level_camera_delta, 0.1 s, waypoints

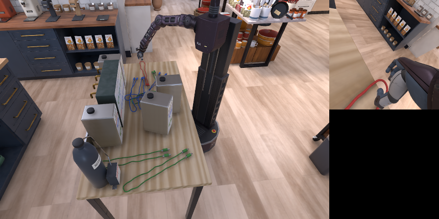R -252 945 1636, 0 96 -26, -52 23 82, 29, tips 13 11 91, 13 68 91, 6 37 62, -8 34 55, -18 33 50. Base. Camera 1830, 0 71 70, 100 0 0

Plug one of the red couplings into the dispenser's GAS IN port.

R499492500500500500501t500500500i500500500m500500499r500500500l501500499 B500500500
